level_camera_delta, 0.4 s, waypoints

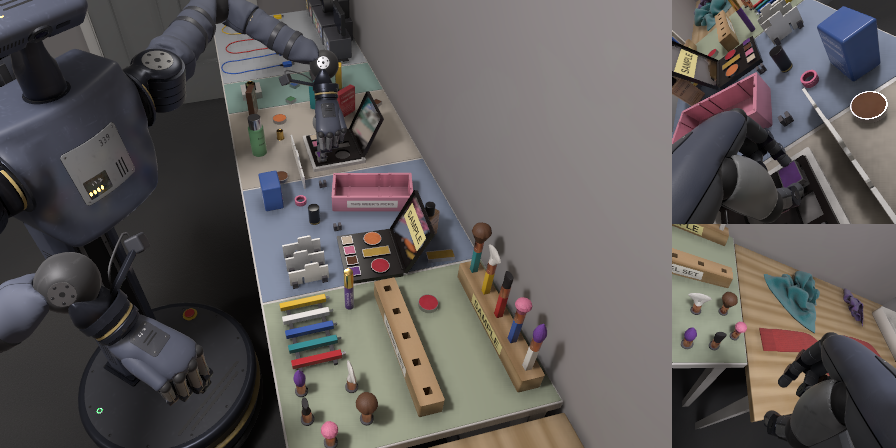R -236 695 395, 0 100 0, 93 0 -36, 16, tips 15 25 124, 15 69 126, 7 44 74, -10 40 66, -22 40 59. L -69 878 1153, -10 99 -3, -19 1 98, 11, tips 16 -28 124, 16 -63 125, 7 -45 63, -10 -43 56, -22 -42 51. Base. Camera 1735, -3 70 71, 100 4 0

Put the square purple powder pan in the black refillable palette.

R500500500500500500501t500500500i500499500m500500500r500500500l500500500 L501504500500501499489t501490498i501509498m500500500r500500500l500500501 B500500500
